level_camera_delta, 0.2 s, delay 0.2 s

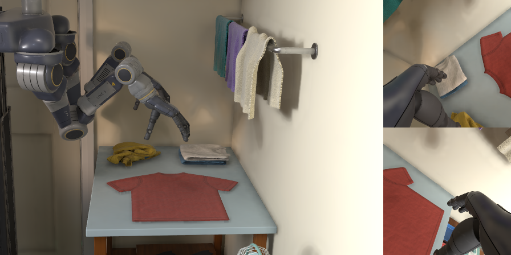R -56 498 1552, 3 100 -3, 100 -2 8, 96, tips 15 -12 123, 21 106 124, 4 106 125, -13 107 122, -28 104 102. L -131 507 1934, 0 100 0, -99 0 -12, 96, tips 15 12 123, 21 -106 124, 4 -106 125, -13 -107 122, -28 -104 102. Base. Camera 740, 1 29 96, 100 -5 0

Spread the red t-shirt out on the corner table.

R494537494498502497500 L500500500 B500500500
